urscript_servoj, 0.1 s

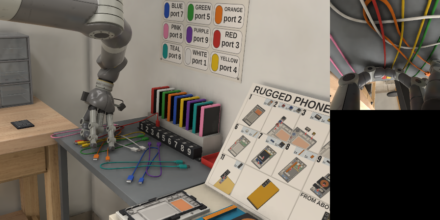R joints 34 95 65 77 137 -95 1, 576 50 7, -38 5 -92, -37 -92 11, 0, tips 0 -11 158, 30 118 162, 0 7 160, -30 113 167. Torso joints 916. Base. Camera -263 -810 473, 80 53 -29, 56 -83 4
servoj([0.5877, 1.6608, 1.1364, 1.3426, 2.3932, -1.6657, 0.0110])
rq_move(255)
set_thumb([0.000, -0.011, 0.158])
set_index([0.030, 0.118, 0.162])
set_middle([0.000, 0.007, 0.160])
set_ring([-0.030, 0.113, 0.167])
set_torso([0.916])
set_base([0.000, 0.000, 0.0000])

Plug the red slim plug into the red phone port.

servoj([0.5932, 1.6481, 1.1371, 1.3522, 2.4056, -1.6634, 0.0256])
set_thumb([0.000, -0.009, 0.157])
set_index([0.030, 0.110, 0.169])
set_middle([0.000, 0.003, 0.158])
set_ring([-0.030, 0.114, 0.166])
set_base([0.000, 0.000, -0.0004])
